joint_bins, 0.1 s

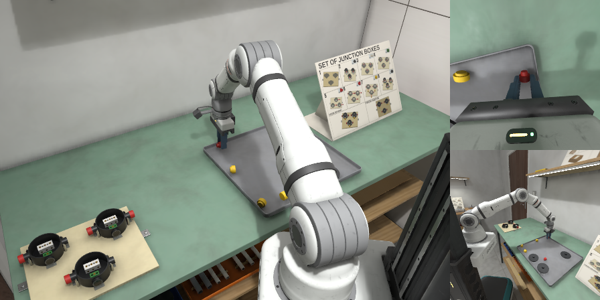R joints 66 62 69 -1 48 84, 329 -620 31, 0 -1 -100, 51 -86 0, 20. Torso joints 545. Base. Camera 189 457 824, 9 -79 -60, -99 -12 0

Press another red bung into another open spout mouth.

126 120 134 128 130 129 0 128 128 128 128
